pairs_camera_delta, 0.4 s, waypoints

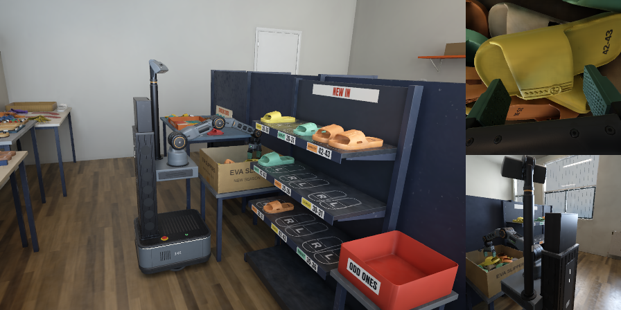R 168 12 2365, -5 98 21, 70 -12 70, 94. Base. Camera 1375, 3 -96 -27

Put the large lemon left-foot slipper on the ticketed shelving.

position x=-2 y=+27 z=+6 rotation rx=+0.0 ry=-0.3 rz=-0.2
